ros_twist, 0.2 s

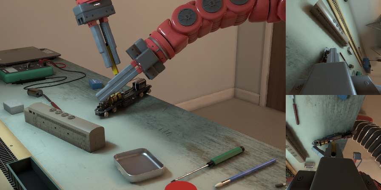R 589 -251 951, -16 29 -94, -99 -6 15, 10. L 654 -185 899, 79 -22 -57, 44 -45 78, 0. Camera 991 447 1140, -54 -78 -32, -82 58 -3

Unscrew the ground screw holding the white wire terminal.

right_twist: {linear: {x: 0.000, y: 0.000, z: 0.000}, angular: {x: -0.14, y: 0.26, z: -0.96}}
right_gripper: {position: 0.001}
left_twist: {linear: {x: 0.000, y: 0.000, z: 0.000}, angular: {x: 0.00, y: 0.00, z: 0.00}}
left_gripper: {position: 0.000}
